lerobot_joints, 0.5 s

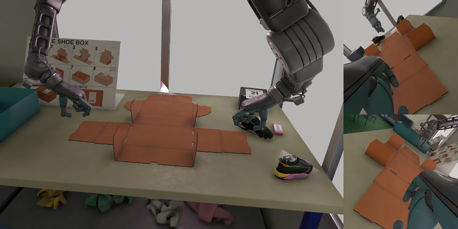R joints 23 36 -59 76 85 -85 -121, 310 -192 52, -12 7 -99, -82 56 14, 24, tips 16 20 106, 16 74 108, 6 44 74, -10 40 66. L joints -52 42 -70 87 -112 -56 119, -186 149 49, 12 -7 -99, -81 57 -14, 25, tips 16 -19 106, 16 -74 107, 6 -44 74, -10 -40 66. Torso joints 576. Base. Camera -333 -773 495, 45 78 -43, 87 -49 4
{"right_j1.pos": 23.4, "right_j2.pos": 35.8, "right_j3.pos": -58.8, "right_j4.pos": 76.2, "right_j5.pos": 84.9, "right_j6.pos": -85.2, "right_j7.pos": -120.7, "right_grip.pos": 25, "right_thumb_x.pos": 16.1, "right_thumb_y.pos": 19.5, "right_thumb_z.pos": 106.4, "right_index_x.pos": 16.5, "right_index_y.pos": 74.1, "right_index_z.pos": 107.6, "right_middle_x.pos": 6.0, "right_middle_y.pos": 43.7, "right_middle_z.pos": 74.2, "right_ring_x.pos": -10.1, "right_ring_y.pos": 40.1, "right_ring_z.pos": 66.1, "left_j1.pos": -51.7, "left_j2.pos": 42.2, "left_j3.pos": -70.1, "left_j4.pos": 87.0, "left_j5.pos": -112.4, "left_j6.pos": -55.9, "left_j7.pos": 118.5, "left_grip.pos": 26, "left_thumb_x.pos": 16.4, "left_thumb_y.pos": -19.4, "left_thumb_z.pos": 105.9, "left_index_x.pos": 16.5, "left_index_y.pos": -74.4, "left_index_z.pos": 107.4, "left_middle_x.pos": 6.0, "left_middle_y.pos": -43.6, "left_middle_z.pos": 74.1, "left_ring_x.pos": -10.0, "left_ring_y.pos": -40.2, "left_ring_z.pos": 66.1, "t1.pos": 576.4, "forward.pos": 0.0, "left.pos": 0.0, "turn_left.pos": 0.0}

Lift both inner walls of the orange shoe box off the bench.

{"right_j1.pos": 23.4, "right_j2.pos": 29.7, "right_j3.pos": -59.9, "right_j4.pos": 63.5, "right_j5.pos": 83.1, "right_j6.pos": -82.3, "right_j7.pos": -127.9, "right_grip.pos": 25, "right_thumb_x.pos": 16.0, "right_thumb_y.pos": 19.5, "right_thumb_z.pos": 106.4, "right_index_x.pos": 16.4, "right_index_y.pos": 74.1, "right_index_z.pos": 108.2, "right_middle_x.pos": 6.0, "right_middle_y.pos": 43.7, "right_middle_z.pos": 74.2, "right_ring_x.pos": -10.0, "right_ring_y.pos": 40.1, "right_ring_z.pos": 66.2, "left_j1.pos": -46.1, "left_j2.pos": 35.9, "left_j3.pos": -71.2, "left_j4.pos": 75.7, "left_j5.pos": -113.7, "left_j6.pos": -55.2, "left_j7.pos": 124.3, "left_grip.pos": 26, "left_thumb_x.pos": 17.0, "left_thumb_y.pos": -20.1, "left_thumb_z.pos": 105.9, "left_index_x.pos": 16.5, "left_index_y.pos": -74.5, "left_index_z.pos": 107.5, "left_middle_x.pos": 6.0, "left_middle_y.pos": -43.6, "left_middle_z.pos": 74.2, "left_ring_x.pos": -10.0, "left_ring_y.pos": -40.2, "left_ring_z.pos": 66.1, "t1.pos": 576.5, "forward.pos": -0.1, "left.pos": 0.1, "turn_left.pos": 0.0}
